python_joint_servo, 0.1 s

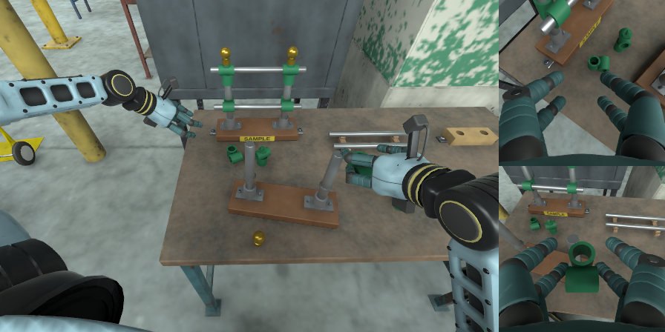R joints 25 15 -26 134 22 -89 104, 497 -49 277, 72 43 -55, 52 -86 0, 58, tips 19 -37 131, 19 37 131, -19 25 131, -19 -25 131. L joints -46 104 27 91 127 -34 48, 562 412 174, 58 -34 -74, -52 -85 -1, 43, tips 18 30 131, 19 -30 132, -19 -30 131, -19 30 131. Torso joints 751. Base. Camera 125 33 609, 61 26 -75, 40 -92 0
right.servo_j([0.431, 0.265, -0.452, 2.332, 0.387, -1.546, 1.807])
right.gripper.move(0.058)
right.move_thumb(0.019, -0.037, 0.131)
right.move_index(0.019, 0.037, 0.131)
right.move_middle(-0.019, 0.025, 0.131)
right.move_ring(-0.019, -0.025, 0.131)
left.servo_j([-0.795, 1.810, 0.468, 1.595, 2.225, -0.589, 0.839])
left.gripper.move(0.043)
left.move_thumb(0.018, 0.030, 0.131)
left.move_index(0.019, -0.030, 0.132)
left.move_middle(-0.019, -0.030, 0.131)
left.move_ring(-0.019, 0.030, 0.131)
torso.move(0.751)
base.move(0.000, 0.000, 0.000)

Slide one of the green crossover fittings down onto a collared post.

right.servo_j([0.559, 0.124, -0.615, 2.228, 0.098, -1.660, 1.996])
right.move_thumb(0.019, -0.038, 0.131)
right.move_middle(-0.019, 0.009, 0.126)
right.move_ring(-0.019, -0.009, 0.126)
left.servo_j([-0.794, 1.809, 0.468, 1.596, 2.225, -0.590, 0.838])
left.move_ring(-0.019, 0.029, 0.132)
